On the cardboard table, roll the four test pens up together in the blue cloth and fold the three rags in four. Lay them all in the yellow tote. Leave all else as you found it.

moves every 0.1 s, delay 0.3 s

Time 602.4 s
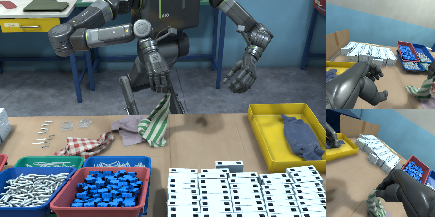C532 R501646526518598501531495405000t514542625i520553626m504549627r487547622l472549609e406614558 L557650534425563479479508598040t514480624i521425625m504426625r488426622l473424609e610644640

R510474488503498499500 L504499498500500508500
R510473489 L503499498500499509500e499502502
R507472492501499498500 L502499499499499509500
R506470496500499497500e506488494 L501499500498499509500
R504469498498498497500 L500499500498499509500
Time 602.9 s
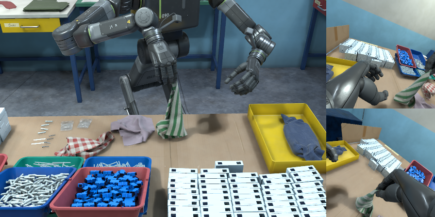C532 R505635520520598506533499406000t514542625i520553626m504549627r487547622l472549609e412611553 L558650532417552478478505597040t514480624i521425625m504426625r488426622l473424609e608646641

R503469500498498497500 L499499500499499509500
R503469500498499497500 L499499500499499508500
R503469500498499497500 L499500499498499509500
R503470499498498497500 L499500499498499509500
R503470500498498497500 L499499499499500509500
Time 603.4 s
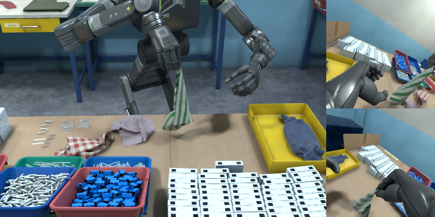C532 R508618518525597504535495407000t514542625i520553626m504549627r487547622l472549609e415606551 L558649531410537476475504597040t514480624i521425625m504426625r488426622l473424609e606650642

R503469500498499497500 L499499500499500508500
R503469500498499497500 L498499500498499509500
R504469500498498497500 L498500500498499509500
R504469500498498497500 L499500499499499509500
R503469500498498497500 L499499499499499509500
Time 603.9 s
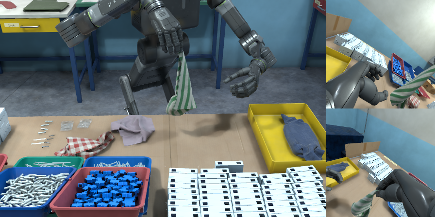C532 R509604517529596502537490408000t514542625i520553626m504549627r487547622l472549609e418601549 L557649530406523474474502597040t514480624i521425625m504426625r488426622l473424609e601654643

R503471500499499497500 L499499500498499508500
R502481501499499498500 L499499500499499505500
R501492501
hold
hold
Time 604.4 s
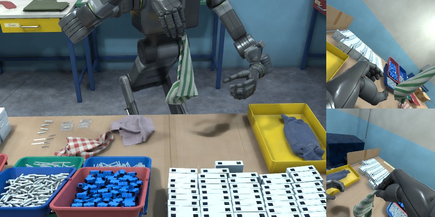C532 R511591516534594500539486409000t514542625i520553626m504549627r487547622l472549609e422596547 L556649529404509472472500596040t514480624i521425625m504426625r488426622l473424609e596658643

hold
hold
hold
hold
hold
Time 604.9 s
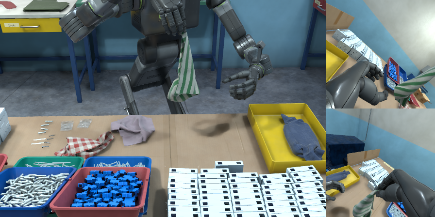C532 R511591516534594500540486409000t514542625i520553626m504549627r487547622l472549609e422596547 L556649529404509472472500596040t514480624i521425625m504426625r488426622l473424609e596658643

hold
hold
hold
hold
hold
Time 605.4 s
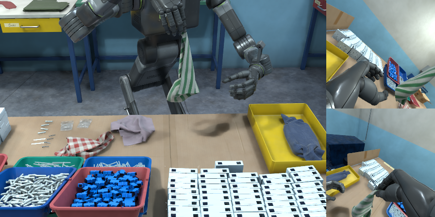C532 R511591516534594500540486409000t514542625i520553626m504549627r487547622l472549609e422596547 L556649529404509472472500596040t514480624i521425625m504426625r488426622l473424609e596658643

hold
hold
hold
hold
hold
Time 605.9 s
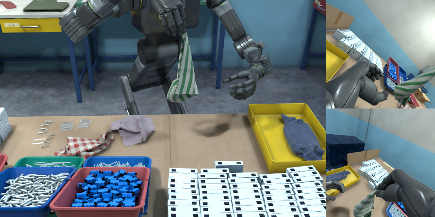C532 R511591516534594500540486409000t514542625i520553626m504549627r487547622l472549609e422596547 L556649529404509472472500596040t514480624i521425625m504426625r488426622l473424609e596658643

hold
hold
hold
hold
hold
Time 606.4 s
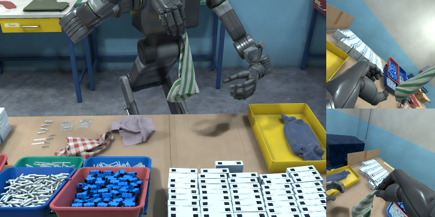C532 R511591516534594500540486409000t514542625i520553626m504549627r487547622l472549609e422596547 L556649529404509472472500596040t514480624i521425625m504426625r488426622l473424609e596658643

hold
hold
hold
hold
hold
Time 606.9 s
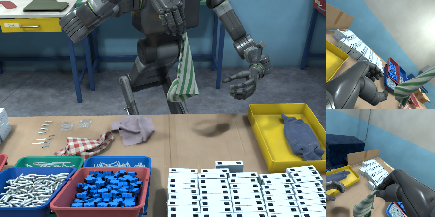C532 R511591516534594500540486409000t514542625i520553626m504549627r487547622l472549609e422596547 L556649529404509472472500596040t514480624i521425625m504426625r488426622l473424609e596658643

hold
hold
hold
hold
hold
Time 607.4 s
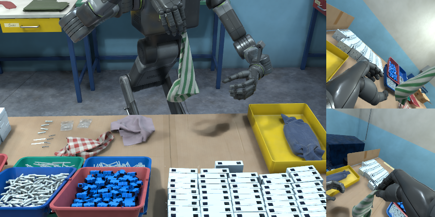C532 R511591516534594500540486409000t514542625i520553626m504549627r487547622l472549609e422596547 L556649529404509472472500596040t514480624i521425625m504426625r488426622l473424609e596658643

hold
hold
hold
hold
hold
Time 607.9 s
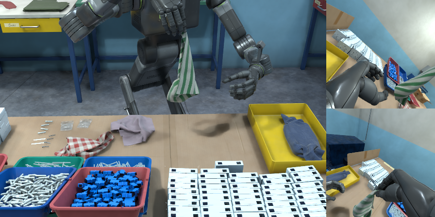C532 R511591516534594500540486409000t514542625i520553626m504549627r487547622l472549609e422596547 L556649529404509472472500596040t514480624i521425625m504426625r488426622l473424609e596658643

hold
R500500504500494500500e495499502 L500500502500502501500t501499500i500499500r500502500l500502500
R500502507500488500500 L500501503499504501500t501493499i500502500m500501500
R499502508500485500500 L500501503499505501500t500498500i500501500m500502500
R500503508500485500500 L500500502500506501500t500497500m500501500
R500502508500485500500 L500500502500506500500t501490498i500505499m500503499
R500502508500485500500 L501501503499505500500t500501500i500500501m501500500
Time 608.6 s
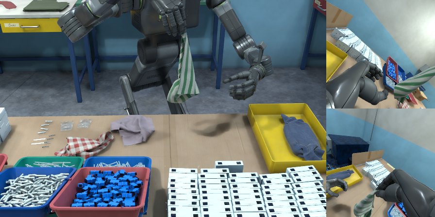C532 R511592518533594506554486417000t514542625i520553626m504549627r487547622l472549609e420597548 L556649530403507477477500597035t515477624i521426625m504427625r488427622l473425609e595658642

R500502509500485500500 L501501503499505501500t500494499i500504500m500502500
R500502509500485499500 L500501503500505501500t499507502i500499501m500499501
R500503508500485500500 L500500502500505501500
R500503508500484500500 L500501503500505501500t500506501
R501503509500484500500 L500501503499505501500
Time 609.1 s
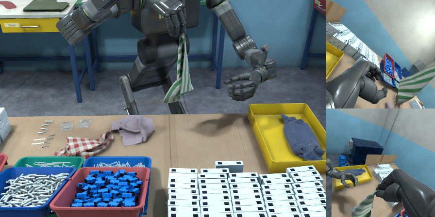C532 R511593522531594513572486432000t514542625i520553626m504550627r487547622l472549609e418600549 L556650531401506486486500599029t515472623i521429625m504429625r488428622l473425609e594657639

R501503508500485500500 L500501503499505501500t500499500i500502500m500502500r500502500l500502500
R501502509500485500500 L499501502500505500500
R502502509500485500500 L499501503500505500500i500501500
R502503509500485500500 L498501503500506501500
R502504509500485500500 L497502504500506501500
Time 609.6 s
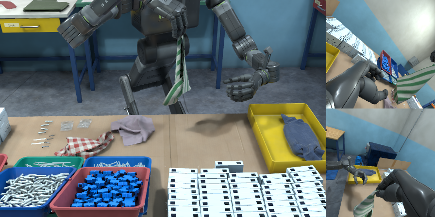C532 R511595526526594521588486454000t513543625i520553626m504550627r487547622l472549609e420603548 L556651532400505495495500600033t515477625i521430626m504429625r488429622l473427609e593656636

R502503509499485500500 L496501504500506501500
R503503509499485500500 L496502504500506500500
R503503509500485500500 L497502503500505500500
R503503509500485501500 L497501504500505501500
R502503509500485501500 L497501504500506501500
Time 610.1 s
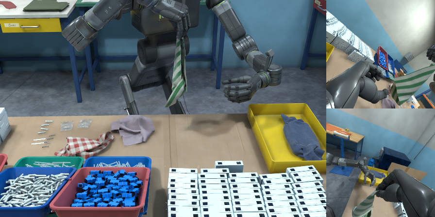C532 R511598530519594527597485482000t513543625i520553626m504550627r487547622l472549609e424605547 L554653534400504506506500600032t515477625i521430626m504430625r488429622l473427609e592655632

R503503509499485500500 L496501504500506501500
R503503509499485500500 L496502503500506500500
R502503510499485500500 L496502504500505500500
R502503510500485500500 L497501504499506501500
R503504509500485500500e512499497 L496502504500506501500t500499500i500501500m500501500r500501500l500501500
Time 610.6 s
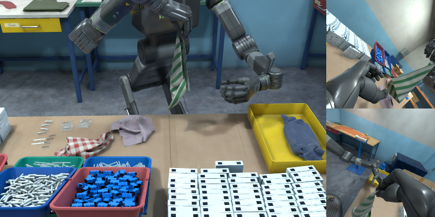C532 R512600534512595530599486506000t513543625i520552626m504550627r487547622l472549609e431606545 L553654536401502515515500599032t515477625i521430626m504430625r488429622l473427609e591653629

R503504509500485500500 L494502503500506501500
R502503509499485500500 L493502504500505500500
R502502509499485500500 L491501504500505500500
R503503509499485501500 L491502504500505500500
R503503509500485501500e513495498 L491502504500506500500
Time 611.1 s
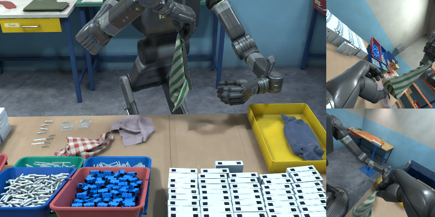C532 R513602538503595532594486532000t512543625i520552626m504551627r487547622l472549609e437607543 L550655537403501525525500597031t515476625i521430626m504431625r488430622l473428609e589651625

R503503509500484500500e509491498 L491503504500506500500
R502503509499485500500e507489498 L490502504500505500500
R502504509499485500500e508490498 L490503504500505500500
R503503509499485500500e507489499 L490502504500505501500
R503503509500485500500e510488498 L490502504500506501500
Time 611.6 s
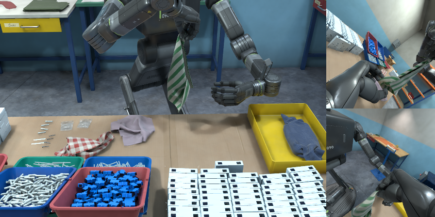C532 R514605542494595531582487556000t512543625i520552626m504551627r487547622l472549609e443604542 L545657539406501534534500594030t515476625i521431626m504431625r488430622l473428609e587650621

R503503509500485500500e509489499 L491502504500506500500
R502504509499485500500e509490499 L491501504499506500500
R502503509499485500500e512493499 L490502505500505500500
R502503509499486500500e513494499 L490502505500505500500
R502501506500491500500e509496500 L494501503
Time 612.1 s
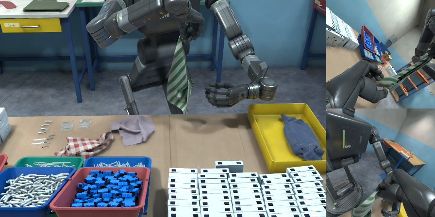C532 R515607545487595527564487576000t512543625i520552626m504551627r487547622l472549609e447598541 L541658541410500543543500590030t515476625i521431626m504431625r488430622l473428609e583647617

hold
hold
hold
hold
R500499502
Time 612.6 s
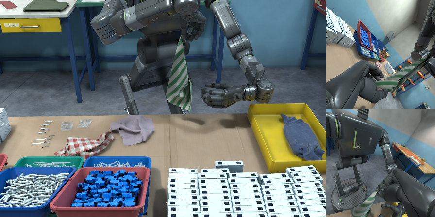C532 R515608547483595525553487584000t512543625i520552626m504551627r487547622l472549609e450596541 L538660542412500547547500588030t515476625i521431626m504431625r488430622l473428609e581646615

hold
hold
hold
hold
hold
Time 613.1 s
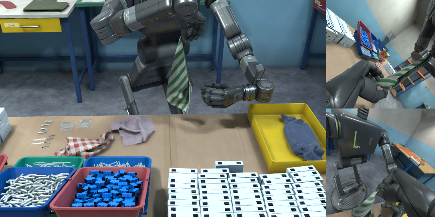C532 R515608547483595525553487584000t512543625i520552626m504551627r487547622l472549609e450597541 L538659542412500547547500588030t515476625i521431626m504431625r488430622l473428609e582646615

hold
hold
hold
R500498502
hold
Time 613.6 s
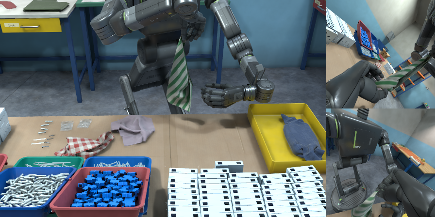C532 R515608547483595525553487584000t512543625i520552626m504551627r487547622l472549609e450597541 L538659542412500547547500588030t515476625i521431626m504431625r488430622l473428609e582646615

hold
hold
hold
hold
L497498506500500499500t500499500i500502500m500501500r500504500l500504500
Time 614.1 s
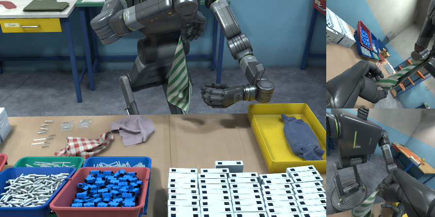C532 R515608548483595525553487584000t512543625i520552626m504551627r487547622l472549609e450596541 L538659542412500547547500588030t515476625i521431626m504431625r488430622l473428609e582646615

L493497511499500498500t500493498i500504499m500502499
L492498513498500498500t500497500i500503500m500502500r500502500l500502500
L492497513498500498500t500495499i500503499m500501500r500501500l500501500
L492498513499500498500t501489497i500506498m500503499
L491498513499500498500t500499500i500501500m500501500e507508513
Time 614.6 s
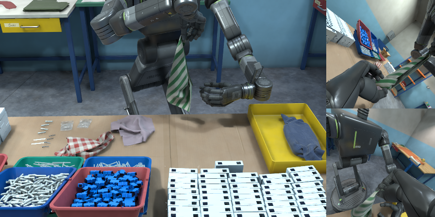C532 R515608548483595525553487584000t512543625i520552626m504551627r487547622l472549609e450596541 L536659545412503547547500588024t515472624i521434625m504432625r488434622l473431609e583650620

L492498511499500498500t500494499i500503500m500502500e506506511
L492498509t499506502i500497501m500500501
L492499507
L492500506
L492500506
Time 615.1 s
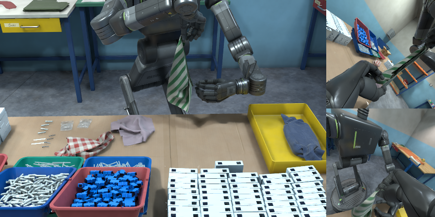C532 R515608548483595525553487584000t512543625i520552626m504551627r487547622l472549609e450597541 L531659551412506547547500588017t515468624i521436625m504434625r488434622l473432609e585654626

L492499505
L493499505
L494499505
L495499505
L495499505
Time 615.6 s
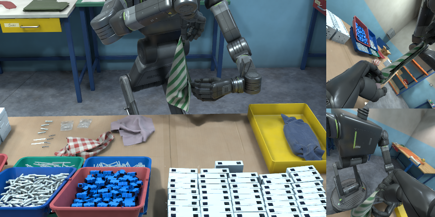C532 R515608548483595525553487584000t512543625i520552626m504551627r487547622l472549609e450597541 L527659553412506547547500588022t515471624i521435625m504434625r488434622l473432609e584656629

L495499506
L495499506
hold
hold
hold
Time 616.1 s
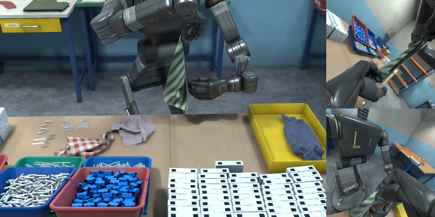C532 R515608548483595525553487584000t512543625i520552626m504551627r487547622l472549609e450597541 L525659555412506547547500588022t515471624i521435625m504434625r488434622l473432609e584658631

hold
L500499501
hold
hold
hold
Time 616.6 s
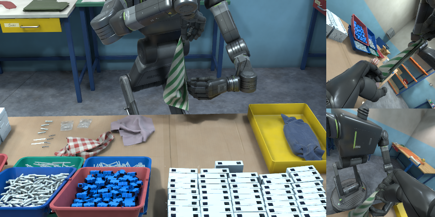C532 R515608547483595525553487584000t512543625i520552626m504551627r487547622l472549609e450597541 L525659555412506547547500588022t515471624i521435625m504434625r488434622l473432609e584658631

L500498501498500496500
L500497501496500492500
L500497502495500490500
L500498502495500490500
L500497502495500491500
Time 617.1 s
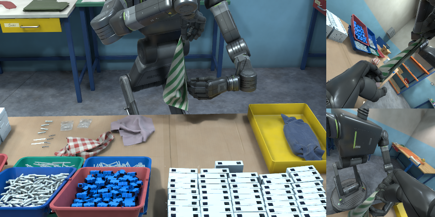C532 R515608548483595525553487584000t512543625i520552626m504551627r487547622l472549609e450597541 L525659555412512547547500588022t515471624i521435625m504434625r488434622l473432609e585658631

L500496501495500491500
L500497502495500490500
L499498502495500490500
L499497502495500491500
L500497502495500491500
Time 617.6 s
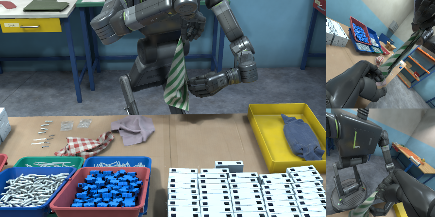C532 R515608548483595525553487584000t512543625i520552626m504551627r487547622l472549609e450597541 L525659555416531545547500588022t515471624i521435625m504434625r488434622l473432609e590655631

L500497502495499490500
L499498502495499490500
L499497502495500491500
L499497502496500492500
L500498501497500494500
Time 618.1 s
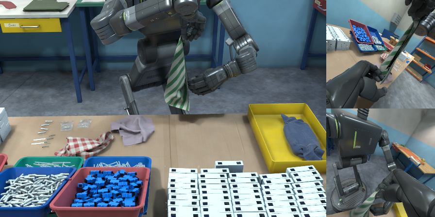C532 R515608548483595525553487584000t512543625i520552626m504551627r487547622l472549609e450597541 L525659556423550540547500589022t515471624i521435625m504434625r488434622l473432609e593652631

hold
L500499501
hold
hold
hold
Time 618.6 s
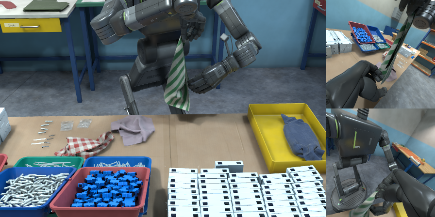C532 R515608548483595525553487584000t512543625i520552626m504551627r487547622l472549609e450597541 L525659556427556539547500588022t515471624i521435625m504434625r488434622l473432609e595651630

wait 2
L499499502500496501500
L498499503501492501500
L498499504501489501500
L498499504500489502500e506506515
L497499504500489502500
L497500503500489501500
R500499501 L497499503500489501500
